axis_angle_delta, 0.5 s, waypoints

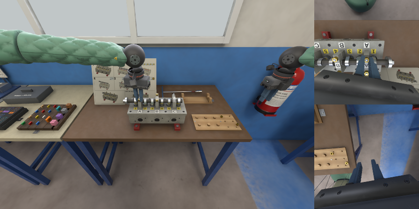R 653 -563 152, 0 0 -100, 14 -99 0, 28. L 641 88 164, 0 0 -100, 23 97 0, 12. Base. Head 0 39. Camera 147 -3 531, 77 0 -64, 0 -100 0

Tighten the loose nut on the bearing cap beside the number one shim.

right position: 0.0 0.0 0.0
left position: 0.0 0.0 0.1; rotation: 0.00 0.00 -1.00 34.2; gripper: 0.0
base: 0.0 0.0 0.0
